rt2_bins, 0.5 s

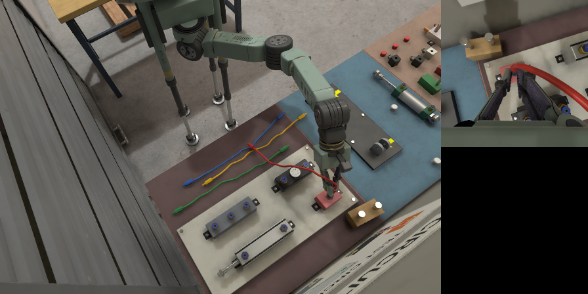R 950 211 104, 53 -5 -85, -9 -100 0, 10. Base. Camera 1121 -121 960, -44 7 -90, 33 94 -9

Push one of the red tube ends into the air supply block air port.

0 128 128 119 128 128 128 255 128 128 128
